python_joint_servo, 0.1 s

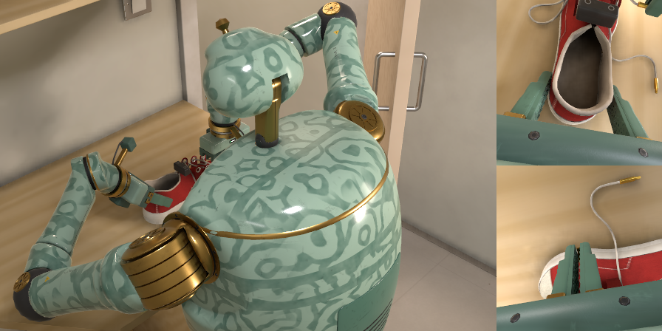R joints 126 50 -127 130 -107 79 -124, 372 -214 81, 1 1 -100, 7 100 1, 5. L joints 62 18 -62 94 -120 75 -55, 464 -82 59, -4 -74 -67, -100 6 0, 63. Torso joints 327. Base. Camera -557 746 1041, 55 -61 -57, -75 -66 -1
right.servo_j([2.201, 0.867, -2.215, 2.277, -1.876, 1.386, -2.171])
right.gripper.move(0.005)
left.servo_j([1.075, 0.310, -1.077, 1.637, -2.097, 1.315, -0.958])
left.gripper.move(0.063)
torso.move(0.327)
base.move(0.000, 0.000, 0.000)

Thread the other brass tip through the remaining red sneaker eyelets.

right.servo_j([2.099, 0.915, -2.215, 2.384, -2.030, 1.382, -2.054])
right.gripper.move(0.000)
left.servo_j([1.074, 0.310, -1.076, 1.637, -2.096, 1.313, -0.958])
left.gripper.move(0.054)
